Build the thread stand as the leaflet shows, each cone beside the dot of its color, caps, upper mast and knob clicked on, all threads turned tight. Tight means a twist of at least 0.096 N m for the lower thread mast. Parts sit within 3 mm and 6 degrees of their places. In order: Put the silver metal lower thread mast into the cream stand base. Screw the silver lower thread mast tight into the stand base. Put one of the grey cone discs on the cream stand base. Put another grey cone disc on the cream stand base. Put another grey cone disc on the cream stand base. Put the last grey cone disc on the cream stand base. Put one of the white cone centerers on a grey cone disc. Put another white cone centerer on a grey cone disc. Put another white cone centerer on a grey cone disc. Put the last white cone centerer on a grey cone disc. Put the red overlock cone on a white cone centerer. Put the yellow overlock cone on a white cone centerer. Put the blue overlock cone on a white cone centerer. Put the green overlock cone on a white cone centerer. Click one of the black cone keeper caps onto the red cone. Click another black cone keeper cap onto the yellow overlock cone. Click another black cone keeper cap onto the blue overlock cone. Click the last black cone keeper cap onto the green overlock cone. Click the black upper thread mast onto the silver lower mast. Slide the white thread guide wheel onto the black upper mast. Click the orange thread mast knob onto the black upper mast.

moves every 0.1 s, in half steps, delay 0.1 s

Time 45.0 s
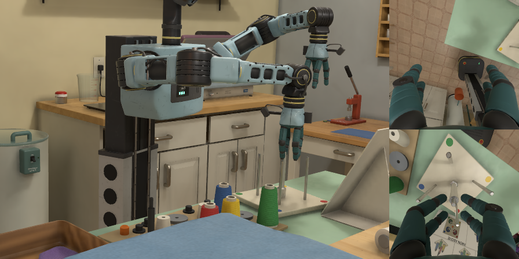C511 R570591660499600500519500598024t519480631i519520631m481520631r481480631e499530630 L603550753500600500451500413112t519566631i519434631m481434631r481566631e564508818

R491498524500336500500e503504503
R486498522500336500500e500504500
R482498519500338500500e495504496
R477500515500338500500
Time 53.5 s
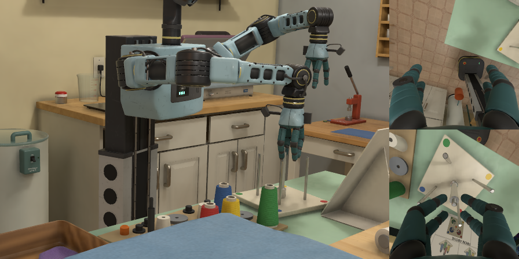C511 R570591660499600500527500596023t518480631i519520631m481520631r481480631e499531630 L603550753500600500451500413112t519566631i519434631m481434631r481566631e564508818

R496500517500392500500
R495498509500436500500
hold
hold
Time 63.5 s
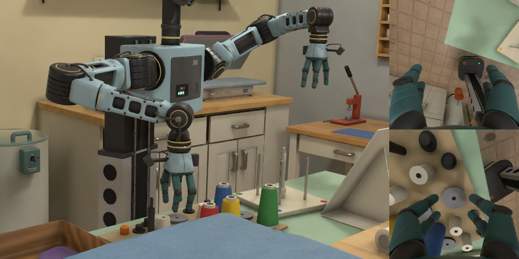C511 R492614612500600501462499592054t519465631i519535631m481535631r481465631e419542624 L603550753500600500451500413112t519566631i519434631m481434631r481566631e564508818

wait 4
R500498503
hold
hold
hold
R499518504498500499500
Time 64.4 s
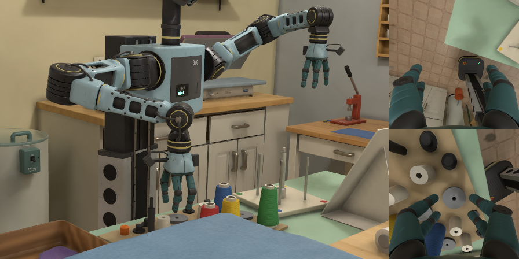C511 R492614612499600501462499592054t519465631i519535631m481535631r481465631e419542624 L603550753500600500451500413112t519566631i519434631m481434631r481566631e564508818

R499536504
R499552504498498499500
R499552502
R499538502
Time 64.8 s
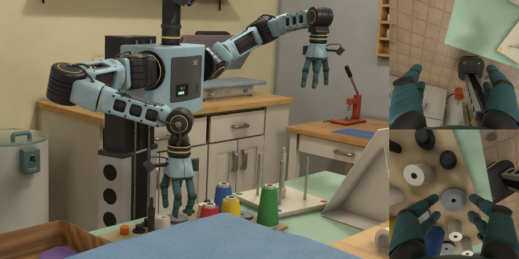C511 R492618612500600500461500592054t519465631i519535631m481535631r481465631e420542623 L602550753500600500451500413112t519566631i519434631m481434631r481566631e564508818

hold
hold
hold
hold
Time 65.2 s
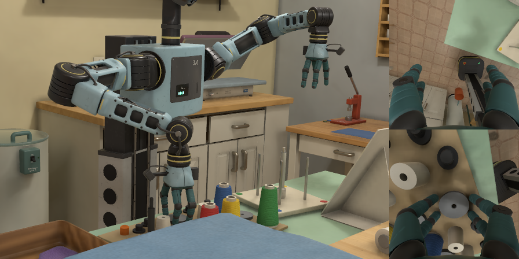C511 R492623612500600500461500592054t519465631i519535631m481535631r481465631e421542623 L603550753500600500451500413112t519566631i519434631m481434631r481566631e564508818

hold
Rt500505500i500495500m500495500r500505500
hold
Rt500505500i500495500r500505500
Rt500505500i500495500m500495500r500505500
Rt500505500i500495500m500495500r500505500
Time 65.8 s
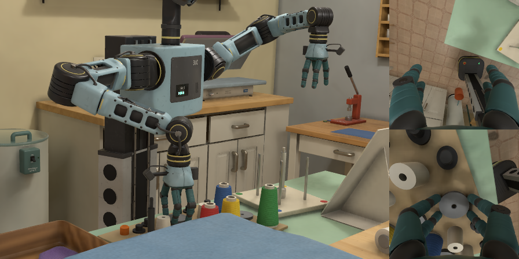C511 R492623612500600500461500592046t519469631i519531631m481532631r481469631e421542623 L602550753500600500451500413112t519566631i519434631m481434631r481566631e564508818

R498502499t500499500i500499500m500495500r500505500
Rt500501500m500499500r500501500
Rt500504499i500493499m500494499r500505499
R497504500t500505499i500492499m500493499r500506499
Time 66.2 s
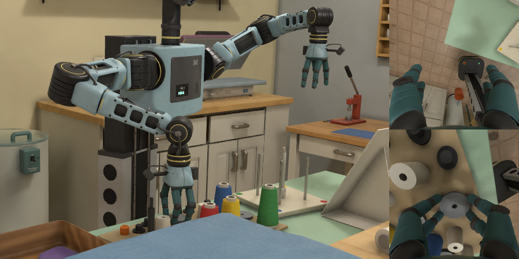C511 R492623612500600500461500592044t519471631i519531631m481531631r481471631e421542623 L603550753500600500451500413112t519566631i519434631m481434631r481566631e564508818

hold
Rm500493499r500506499
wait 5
R498498499
R498490499
R498468499
R499438502
R500402503
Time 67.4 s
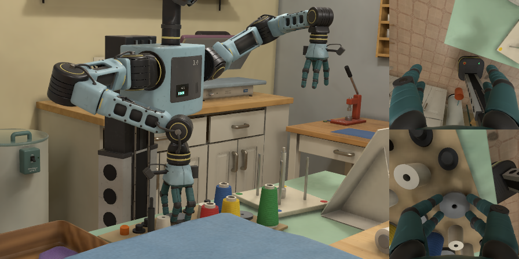C511 R492622612500600500461500592041t519472631i519530631m481530631r481472631e420542623 L603550753500600500451500413112t519566631i519434631m481434631r481566631e564508818

R499374504
R502356504
R508350506
R534358518
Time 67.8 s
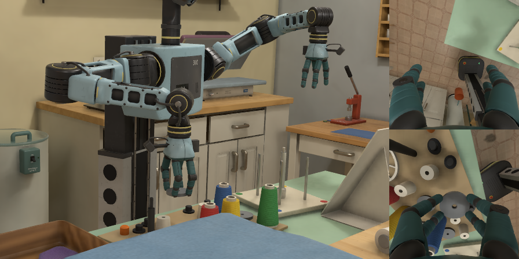C511 R492605612500600500461501592041t519472631i519530631m481530631r481472631e417542625 L602550753500600500451500413112t519566631i519434631m481434631r481566631e564508818

R567374535
R605406555
R637436571
R656466582e666452452
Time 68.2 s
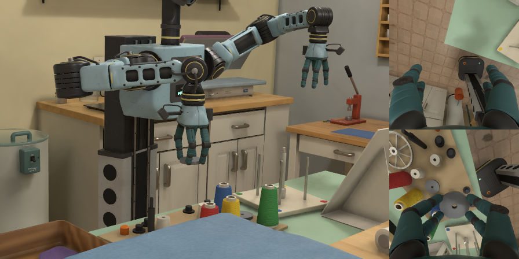C511 R503584617500600499461501592041t519472631i519530631m481530631r481472631e424539621 L602550753500600500451500413112t519566631i519434631m481434631r481566631e564508818

R666484588
R669492591
R670496593
R670498593500502497500
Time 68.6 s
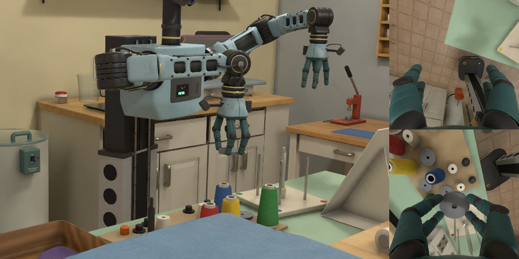C511 R525581628499600500461500592041t519472631i519530631m481530631r481472631e451532614 L603550753500600500451500413112t519566631i519434631m481434631r481566631e564508818

R673500593e683476544
R673500593e677482563
R671500592e672488582
R669502591e662498600
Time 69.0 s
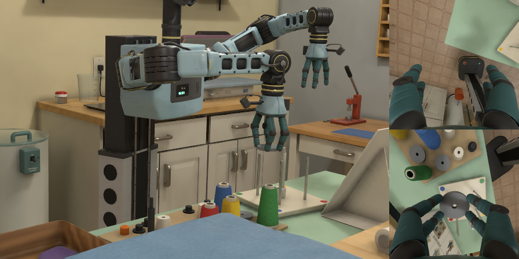C511 R555581643498600500462499592041t519472631i519530631m481530631r481472631e479528619 L603550753500600500451500413112t519566631i519434631m481434631r481566631e564508818

R659508584e649506612
R624526568
R579542546
R539540522
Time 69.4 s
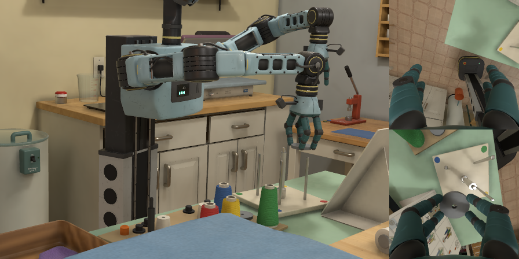C511 R577582655498600500462499592041t519472631i519530631m481530631r481472631e503528635 L603550753500600500451500413112t519566631i519434631m481434631r481566631e564508818

R515526507
hold
hold
hold
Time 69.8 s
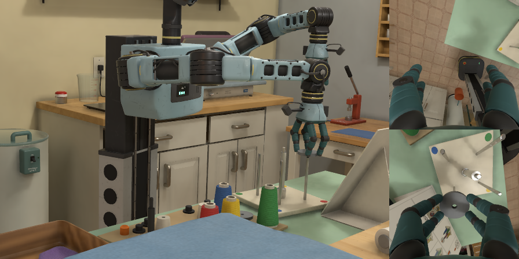C511 R582587658499600500462500592041t519472631i519530631m481530631r481472631e508531639 L603550753500600500451500413112t519566631i519434631m481434631r481566631e564508818

hold
hold
hold
R494498498
hold
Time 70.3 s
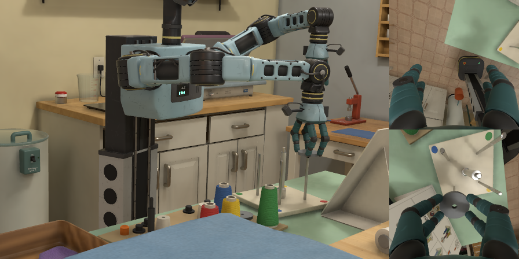C511 R582587658500600500462500592041t519472631i519530631m481530631r481472631e508531639 L603550753500600500451500413112t519566631i519434631m481434631r481566631e564508818

hold
R497500497
hold
hold
hold
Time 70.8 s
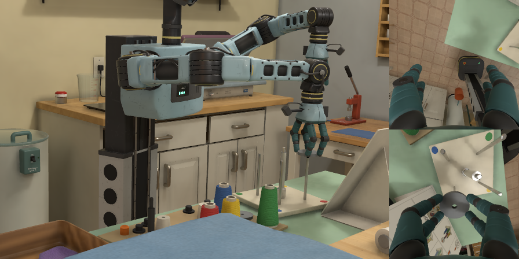C511 R582587657500600500462500592041t519472631i519530631m481530631r481472631e507531639 L603550753500600500451500413112t519566631i519434631m481434631r481566631e564508818

R496506499
R496516502
R496530502
R497544500
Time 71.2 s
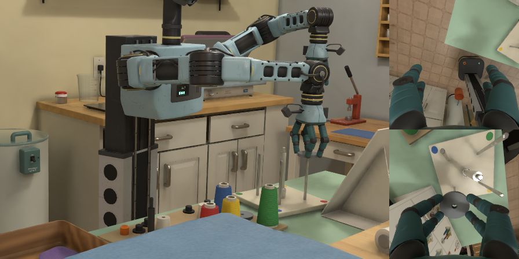C511 R582588657500600500462500592041t519472631i519530631m481530631r481472631e507531638 L603550753500600500451500413112t519566631i519434631m481434631r481566631e564508818

R496562499
R496576499
R496588499
R496588499e508538506
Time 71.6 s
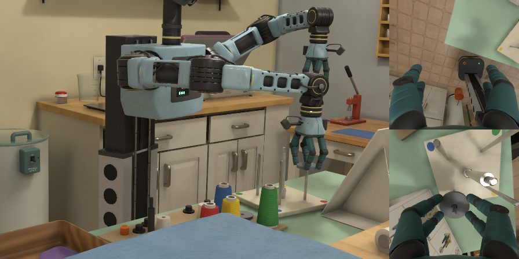C511 R582598657499600500462500592041t519472631i519530631m481530631r481472631e508535638 L603550753500600500451500413112t519566631i519434631m481434631r481566631e564508818

R497578500
R497564500
R497540500
hold
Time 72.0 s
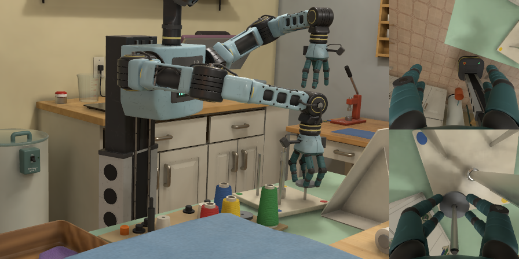C511 R582610658499600500462500592041t519473631i519530631m481530631r481472631e509541639 L603550753500600500451500413112t519566631i519434631m481434631r481566631e564508818

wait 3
Rt500502500i500495499m500496499r500505499
Rt500501500i500498500m500499500r500502500
Rt500499500i500501500m500501500r500499500
Rt500497500i500503500m500503500r500497500
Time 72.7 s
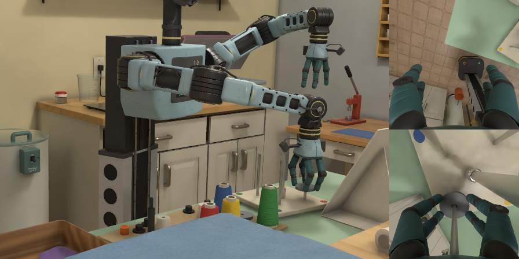C511 R582612657500600500462500592041t519472631i519530631m481530631r481471631e509542639 L603550753500600500451500413112t519566631i519434631m481434631r481566631e564508818

Rt500495500i500505500m500505500r500495500
Rt500494500r500494500
Rr500496500
hold
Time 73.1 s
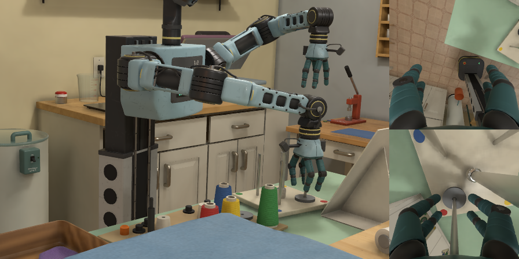C511 R582612657500600500462500592050t519467631i519534631m481534631r481467631e509542639 L603550753500600500451500413112t519566631i519434631m481434631r481566631e564508818

R496496499
R496476499
R497448500
R497412500
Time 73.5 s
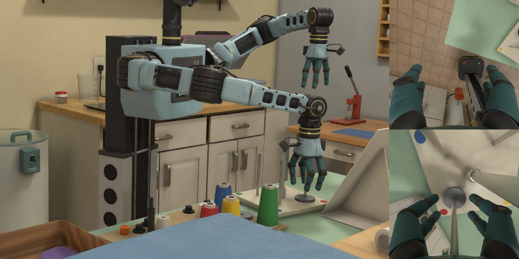C511 R582610657500600500462500592053t519465631i519535631m481535631r481465631e508542639 L603550753500600500451500413112t519566631i519434631m481434631r481566631e564508818

R497386500e498448499
R491368495e491436495
R479364488500502500500
R452378467500510500500
